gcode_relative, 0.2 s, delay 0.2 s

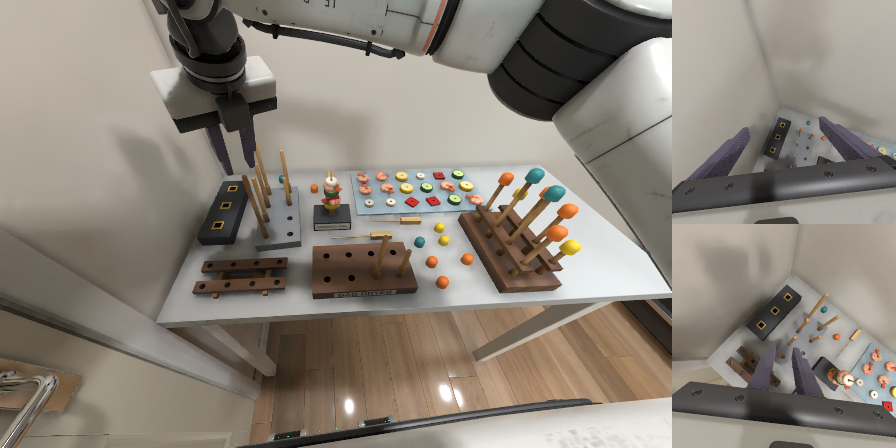R 525 127 234, 35 20 -91, 50 -87 0, 30. L 611 155 483, 52 25 -82, 42 -91 0, 128. Camera 149 -9 459, 67 -8 -74, -11 -99 0

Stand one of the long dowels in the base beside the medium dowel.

T1 G91 G1 X0.1 Y0.3 Z-21.8
